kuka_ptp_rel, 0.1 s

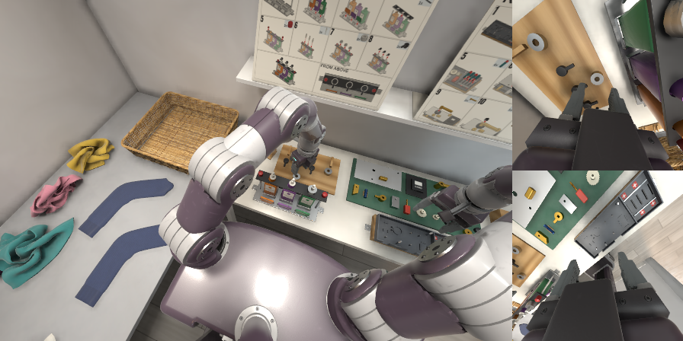R joints 33 22 15 106 1 37 -2, 376 -394 216, 0 1 -100, -53 -85 -1, 74. L joints -22 42 29 73 0 36 -103, 479 17 95, -1 0 -100, -81 58 1, 45. Torso joints 761. Base. Camera 6 23 820, 47 19 -86, 36 -93 0

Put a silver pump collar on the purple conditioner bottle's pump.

L: PTP_REL {A1 0.04, A2 1.13, A3 0.20, A4 -0.66, A5 -0.02, A6 -0.68, A7 -0.02}
